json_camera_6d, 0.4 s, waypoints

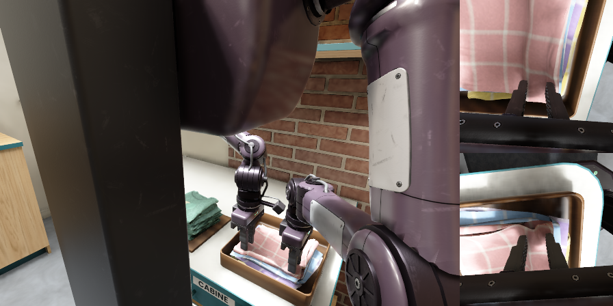R 170 290 612, -1 95 32, -56 26 -79, 26. L 51 263 687, -1 95 32, -56 26 -79, 26. Base. Camera 530, 1 -95 -32
{"right": {"position": [0.170, 0.290, 0.612], "rotation": [0.830, 0.186, -0.525, -0.557, 0.255, -0.790], "gripper": 0.026}, "left": {"position": [0.051, 0.263, 0.687], "rotation": [0.830, 0.184, -0.527, -0.558, 0.259, -0.789], "gripper": 0.026}, "base": [0.000, 0.000, 0.000]}

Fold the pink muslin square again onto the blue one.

{"right": {"position": [0.170, 0.300, 0.615], "rotation": [0.830, 0.186, -0.526, -0.558, 0.255, -0.790], "gripper": 0.026}, "left": {"position": [0.051, 0.273, 0.690], "rotation": [0.830, 0.185, -0.527, -0.558, 0.258, -0.789], "gripper": 0.026}, "base": [0.000, 0.000, 0.000]}
